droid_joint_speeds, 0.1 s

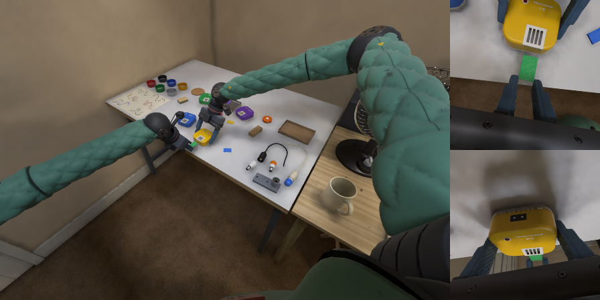R joints 96 41 -121 92 -52 51 90, 789 -159 774, -18 48 -86, -87 -49 -9, 81. L joints 62 30 -77 108 59 -66 14, 735 -75 784, 24 -43 -87, -87 -49 0, 21. Torso joints 616. Camera 140 -29 1375, 65 -23 -73, -33 -94 0

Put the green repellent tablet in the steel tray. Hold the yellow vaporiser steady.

[0.00, 0.00, 0.00, 0.00, 0.00, 0.00, 0.00, 0.34, 0.05, 0.02, 0.04, -0.01, 0.09, -0.04, -0.04, 0.86, 0.001]
